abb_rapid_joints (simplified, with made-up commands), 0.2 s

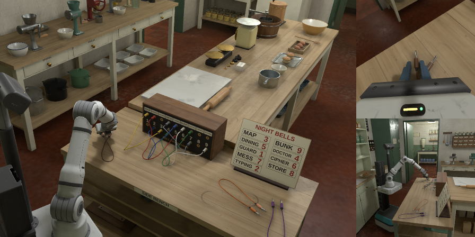R joints -43 37 95 60 27 -87, 496 532 40, 10 63 -77, 99 -17 -1, 23. Torso joints 390. Base. Camera -282 -1109 1297, 53 65 -54, 80 -60 6
MoveAbsJ [-43.4,37.3,95.5,60.3,26.6,-87.2], v10, fine, tool0;
g_MoveTo 22.6;
Set_torso [390.0];
Set_base [0.0,0.0,0.0];

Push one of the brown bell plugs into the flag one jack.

MoveAbsJ [-44.0,38.8,95.6,63.3,24.5,-89.0], v100, fine, tool0;
